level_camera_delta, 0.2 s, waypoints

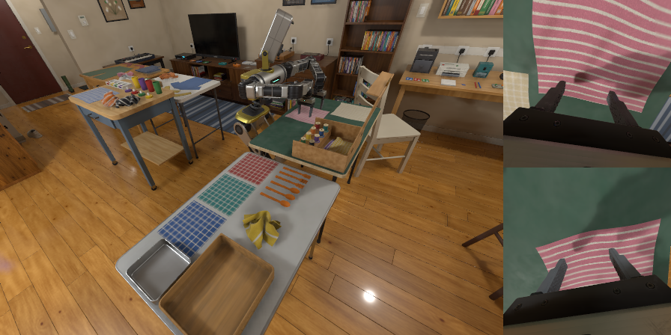R 337 684 1408, -1 100 0, -76 -1 65, 78. L 448 689 1538, -1 100 -1, -76 0 65, 78. Base. Camera 728, -4 63 77, 100 7 0

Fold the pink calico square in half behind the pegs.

R503503506500501499500 L503500504500501500500
